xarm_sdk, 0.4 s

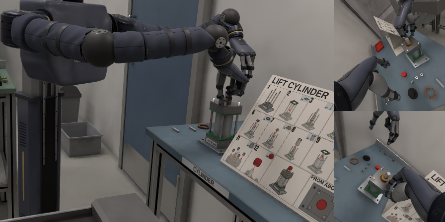R 603 112 167, -10 4 -99, 37 93 0, 2, tips 15 34 125, 16 59 126, 6 43 74, -9 40 66, -21 39 59. L 544 329 216, 0 0 -100, -87 49 0, 90, tips 15 6 124, 24 -99 125, 7 -99 125, -10 -40 66, -22 -39 59. Base. Camera 1055 -956 427, -51 82 -26, 84 54 9
right.set_servo_cartesian([603.0, 111.6, 167.4, -179.9, -6.0, 158.2])
right.set_gripper_position(19)
right.move_thumb(15.0, 34.2, 125.0)
right.move_index(15.7, 59.2, 126.4)
right.move_middle(6.5, 43.4, 74.1)
right.move_ring(-9.5, 40.0, 66.2)
right.move_little(-21.3, 39.0, 59.2)
left.set_servo_cartesian([544.1, 329.1, 216.2, -180.0, -0.2, -119.4])
left.set_gripper_position(796)
left.move_thumb(14.8, 5.7, 124.4)
left.move_index(23.5, -99.1, 125.5)
left.move_middle(6.7, -99.2, 125.2)
left.move_ring(-10.0, -40.3, 66.0)
left.move_little(-21.6, -39.3, 59.2)
base.move(0.0, 0.0, 0.0)

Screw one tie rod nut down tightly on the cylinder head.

right.set_servo_cartesian([602.9, 111.1, 167.4, -180.1, -7.5, 149.3])
right.set_gripper_position(0)
right.move_thumb(17.0, 52.5, 117.8)
right.move_index(18.7, 40.3, 118.9)
right.move_middle(6.5, 43.5, 68.7)
right.move_ring(-9.4, 40.0, 60.8)
right.move_little(-20.3, 40.0, 54.5)
left.set_servo_cartesian([544.2, 329.1, 216.1, -180.0, -0.2, -119.4])
left.move_thumb(14.8, 6.5, 124.4)
left.move_middle(6.6, -99.0, 125.2)
left.move_ring(-10.0, -40.4, 66.2)
left.move_little(-20.7, -38.7, 58.5)
base.move(-0.1, 0.0, 0.0)
